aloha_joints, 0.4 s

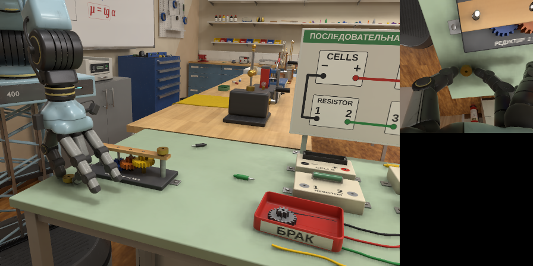R joints 17 32 8 122 -9 28 -12, 592 -96 845, -2 0 -100, 98 18 -1, 35, tips 0 -30 176, 30 125 156, 0 28 178, -30 124 157. Torso joints 475. Camera 1235 -384 1148, -62 73 -29, 76 65 3
[0.292, 0.562, 0.136, 2.122, -0.159, 0.482, -0.217, 0.23, 0.000, -0.030, 0.176, 0.030, 0.125, 0.156, 0.000, 0.028, 0.178, -0.030, 0.124, 0.157, 0.475]

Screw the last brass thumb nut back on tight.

[0.290, 0.562, 0.136, 2.124, -0.160, 0.479, -0.216, 0.21, 0.000, -0.027, 0.176, 0.030, 0.125, 0.156, 0.000, 0.026, 0.178, -0.030, 0.124, 0.157, 0.475]
